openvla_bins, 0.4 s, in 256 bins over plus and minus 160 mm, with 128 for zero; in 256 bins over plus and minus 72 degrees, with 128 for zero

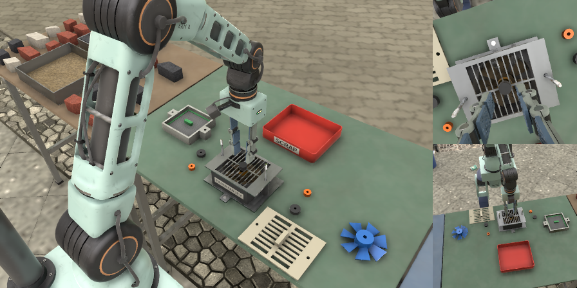R 69 17 991, 5 73 68, -73 -44 53, 36. Base. Camera 812, -6 -73 -68

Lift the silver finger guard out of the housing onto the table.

129 132 132 128 128 128 66 128 128 128
